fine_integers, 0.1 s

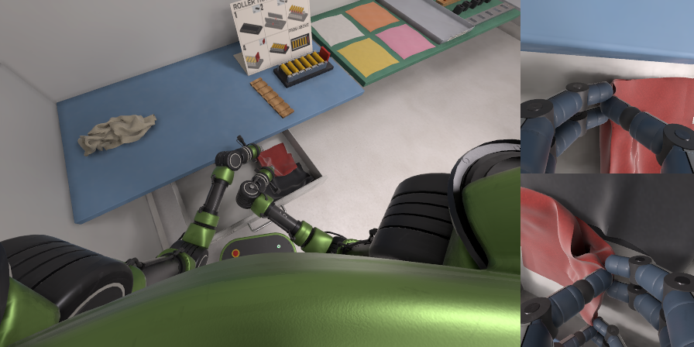R 431 -88 750, 44 -16 -88, -53 74 -40, 0, tips 0 -4 142, 12 7 145, -12 5 144. L 541 -48 751, 42 -17 -89, 28 -91 30, 0, tips 0 3 141, 12 -4 144, -12 -5 144. Base. Head -9 66. Camera 91 -9 1544, 40 -6 -91, -15 -99 0
43107,-8826,75024,-9092,25818,-4364,0,0,-438,14207,1152,704,14461,-1152,500,14383,54134,-4816,75070,27937,4981,5680,0,0,319,14106,1152,-437,14366,-1152,-502,14432,0,0,0,-1493,11488

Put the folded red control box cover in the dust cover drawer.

42531,-7319,73387,-9103,25478,-4632,0,0,1749,12815,1152,-1139,13541,-1151,-1167,13509,53580,-3211,73425,27610,5042,6193,0,0,-1574,12826,1152,1178,13526,-1152,1233,13495,-17,8,0,-1489,11487
